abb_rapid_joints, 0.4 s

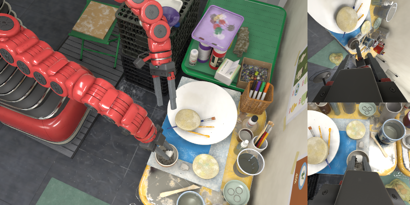R joints -28 22 20 5 20 -20 -8, 809 -186 75, 50 -1 -87, -2 -100 0, 21. L joints -42 37 28 -10 35 -17 29, 758 -68 197, 37 -62 -69, 77 -21 60, 56. Torso joints 422. Camera 873 -436 993, -18 40 -90, 93 37 -2
T_ROB_R: MoveAbsJ [-28.5,21.7,20.0,5.1,19.9,-20.3,-8.3], vmax, fine, tool0;
T_ROB_R: g_MoveTo 21.0;
T_ROB_L: MoveAbsJ [-41.7,37.1,28.3,-10.4,34.9,-17.2,29.0], vmax, fine, tool0;
T_ROB_L: g_MoveTo 55.5;
Set_torso [421.6];

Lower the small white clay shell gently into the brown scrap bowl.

T_ROB_R: MoveAbsJ [-24.9,22.7,16.9,2.1,16.6,-16.8,-9.3], vmax, fine, tool0;
T_ROB_R: g_MoveTo 18.5;
